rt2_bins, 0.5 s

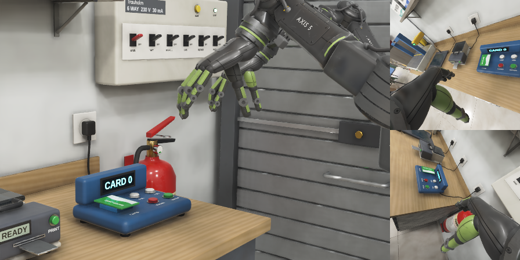R 414 -303 231, 0 0 -100, 100 0 0, 96, tips 15 -12 123, 21 106 124, 4 106 125, -13 107 122, -28 104 102. L 541 88 274, 0 0 -100, -100 0 0, 96, tips 15 12 123, 21 -106 124, 4 -106 125, -13 -107 122, -28 -104 102. Camera 721 1074 410, -14 -98 -17, -99 14 2

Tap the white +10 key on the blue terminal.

0 128 128 128 128 128 128 0 128 128 128 128 128 128 128 128 128 128 128 128 128 128 128 128 128 128 128 128 128 73 177 70 110 131 104 113 128 103 119 126 111 120 124 123 124
